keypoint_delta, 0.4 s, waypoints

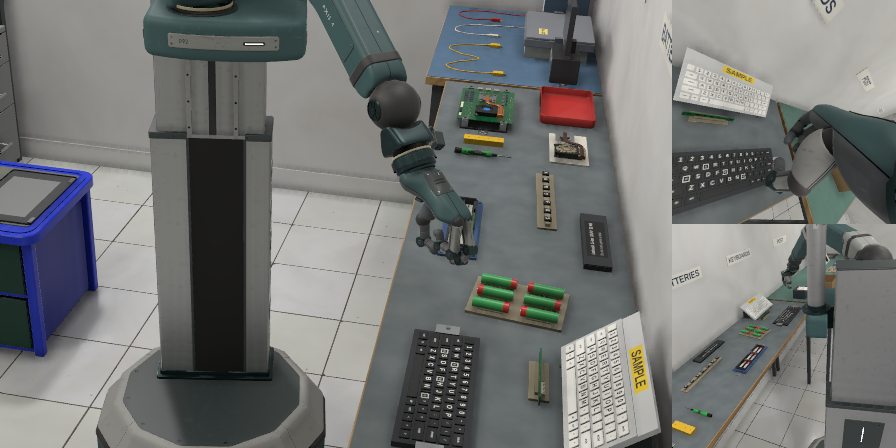R 186 704 1221, -1 100 -9, 60 -7 -80, 15, tips 17 26 106, 18 68 107, 6 44 74. Base. Camera 922, 2 47 88, 100 -4 0

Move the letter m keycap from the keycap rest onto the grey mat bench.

R500599500502499496497500503t500500500i500500500m500500500 B500500500
